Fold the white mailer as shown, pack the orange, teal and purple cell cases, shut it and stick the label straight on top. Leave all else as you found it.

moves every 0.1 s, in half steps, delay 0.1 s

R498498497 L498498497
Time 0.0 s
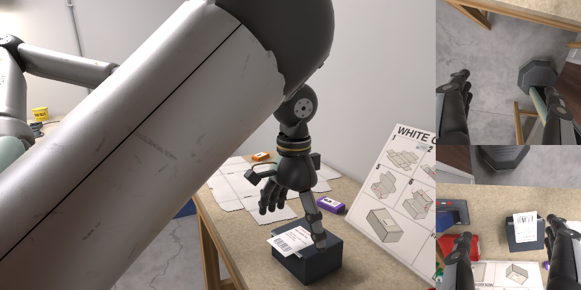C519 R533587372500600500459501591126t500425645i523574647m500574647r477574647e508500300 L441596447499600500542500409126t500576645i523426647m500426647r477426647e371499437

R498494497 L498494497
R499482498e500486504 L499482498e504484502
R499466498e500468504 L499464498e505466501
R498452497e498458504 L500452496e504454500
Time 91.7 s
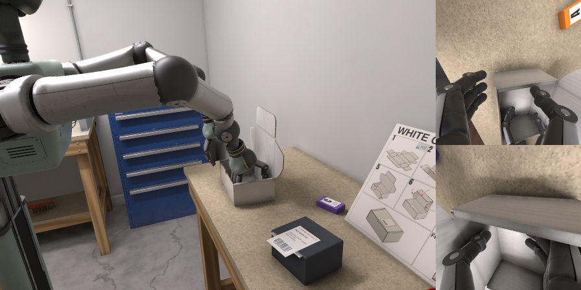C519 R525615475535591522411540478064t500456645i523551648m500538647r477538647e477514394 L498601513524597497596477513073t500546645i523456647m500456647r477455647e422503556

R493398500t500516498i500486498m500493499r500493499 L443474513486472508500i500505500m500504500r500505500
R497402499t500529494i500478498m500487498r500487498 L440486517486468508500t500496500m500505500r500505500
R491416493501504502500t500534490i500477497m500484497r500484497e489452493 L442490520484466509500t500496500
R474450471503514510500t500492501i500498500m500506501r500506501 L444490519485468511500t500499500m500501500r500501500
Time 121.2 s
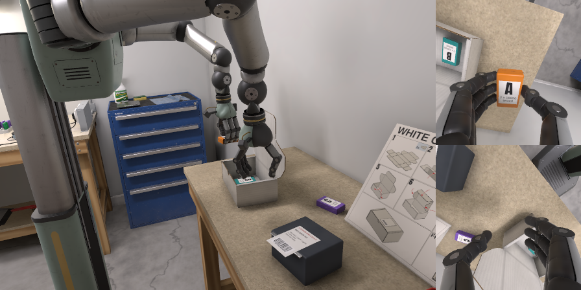C519 R525591439504600504406503535057t500461645i523536646m500536647r477537646e505478374 L504594531503600501454500589036t500528645i523474646m500475647r477475646e468486581

R513496435495464503500 L524502398501514497500e561510418
R519494445495462503500e487506473 L525502397501514495500e556506414
R524496458495462503500e494510485 L524502398501514495500e551506412
R529500471497464502500 L522502399501514495500e544510409
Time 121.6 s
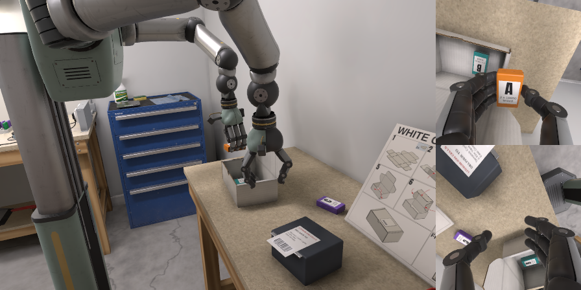C519 R529591425501600502400501508057t500461645i523536646m500536647r477537646e502479367 L510595509506600502464500593036t500528645i523474646m500475647r477475646e480488563

R544498488498466497500 L523502401500514496500e536510411
R558498503500468496500 L521504402500514496500
R571500523501470495500 L521502402502514496500
R580502541502470492500 L521502409502514496500
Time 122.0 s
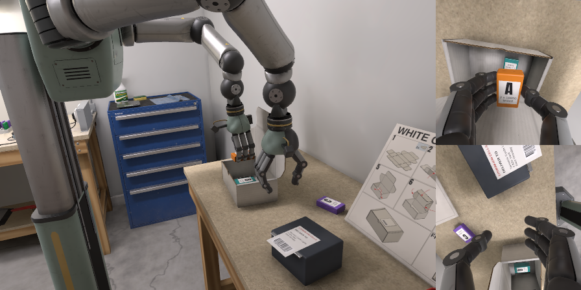C519 R540591423502600501402502483057t500461645i523536646m500536647r477537646e504478373 L516596487509600502474500597036t500528645i523474646m500475647r477475646e487490543

R583502551502468492500 L513500444
R585500554502468492500 L502498483
R586500559502470492500
R585502557502470492500
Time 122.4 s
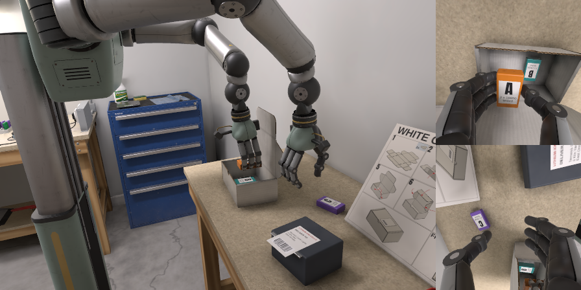C519 R560592434506600504409507460057t500461645i523536646m500536647r477537646e510480389 L519597476510599503479499598036t500528645i523474646m500475647r477475646e489491536

R580510553502470492500e518540589 L498498504499500498500
R569522543502472492500
R547548528501482495500 L497498499
R525562515e498574568
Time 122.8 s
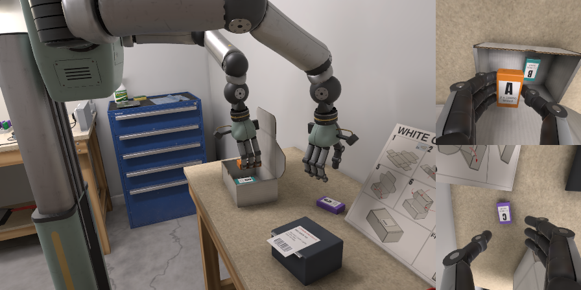C519 R577596445509599507420512441057t500461645i523536646m500536647r477537646e512489407 L519597477510599502479500598036t500528645i523474646m500475647r477475646e489491536

R507544508e494558541
R498514501
hold
hold
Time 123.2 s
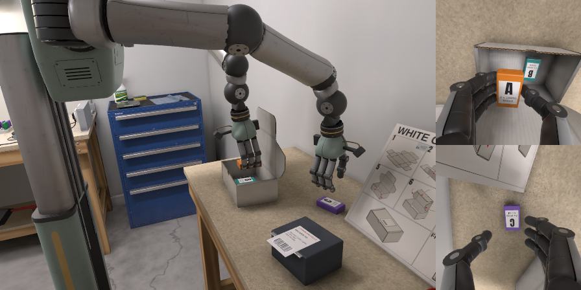C519 R579604446510599508420512441057t500461645i523536646m500536647r477537646e511496411 L519597476510599502479500598036t500528645i523474646m500475647r477475646e489491536

hold
hold
R495498503 L498498504
R493498504 L497498506
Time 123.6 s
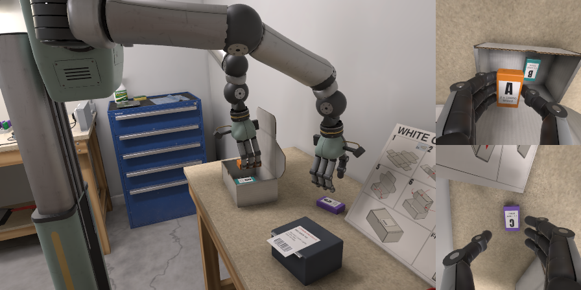C519 R579604446510599508420512441057t500461645i523536646m500536647r477537646e511496411 L519597476510599502479500598036t500528645i523474646m500475647r477475646e489491536

R492498502
hold
hold
R496530500 L501542497500502500500
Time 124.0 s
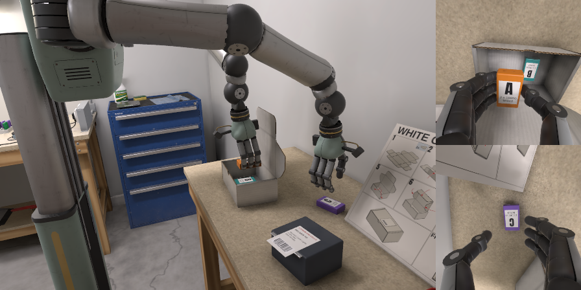C519 R579604446510599507420512441057t500461645i523536646m500536647r477537646e511496410 L519597477510599502479500598036t500528645i523474646m500475647r477475646e489491537

R496562500498502501500 L502584496i500517494e497552472
R496572500498504504500 L502596496e495558468
R499564503 L503588498e493552469
R494552501 L499570498e491548477
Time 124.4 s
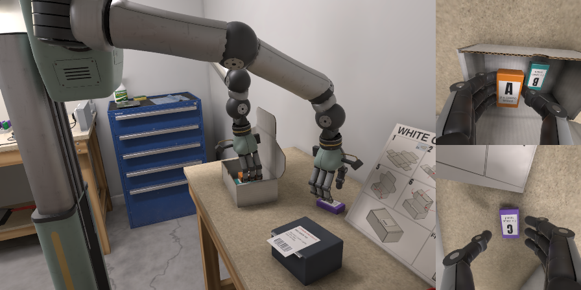C519 R579616446508599507419510442057t500461645i523536646m500536647r477537646e507510422 L520614476510599502480500598036t500528645i523475646m500475647r477475646e488503530

R494532501499500498500 L497548499e493534483
R493512500 L496524500e495520491
hold
Rm500501500
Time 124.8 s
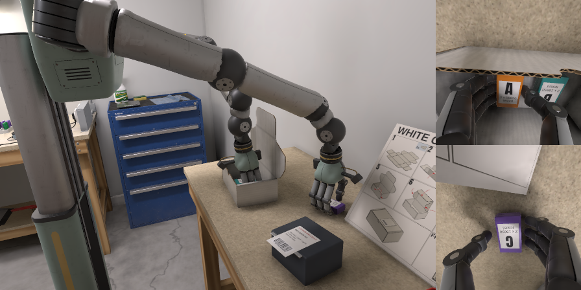C519 R579623447508599506419510442057t500461645i523536646m500536647r477537646e503517428 L520623476510599502480500598036t500528645i523475646m500475647r477475646e486507529

Rt500502500i500498500m500498500r500498500 L498500501t500475491i500513496m500515496r500514496
Rt500505500i500495500m500495500r500495500 Lt500491498i500504499m500505499r500505499
Lt500501500i500499500m500499500r500499500
Rt500505500i500495500m500495500r500495500
Rt500505500i500495500m500495500r500495500 Li500499500m500499500r500499500
